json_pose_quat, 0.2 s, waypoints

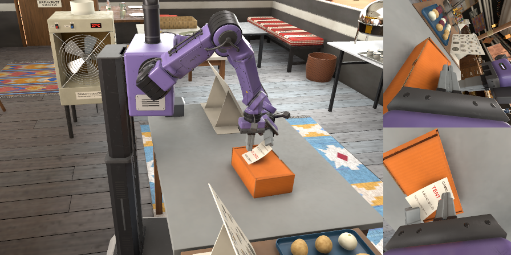R 413 -158 145, -1 0 -100, -100 -8 1, 0. L 498 -135 149, -11 -95 -30, -65 -16 74, 0. Base. Camera 147 -1373 842, 3 89 -45, 100 -2 1
{"right": {"position": [0.413, -0.158, 0.145], "rotation": [0.003, 0.736, -0.677, 0.000], "gripper": 0.000}, "left": {"position": [0.498, -0.135, 0.149], "rotation": [0.569, 0.742, -0.311, 0.167], "gripper": 0.000}, "base": [0.000, 0.000, 0.000]}

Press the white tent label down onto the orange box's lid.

{"right": {"position": [0.424, -0.156, 0.118], "rotation": [0.001, 0.736, -0.677, 0.000]}, "left": {"position": [0.510, -0.133, 0.128], "rotation": [0.569, 0.743, -0.311, 0.168]}}
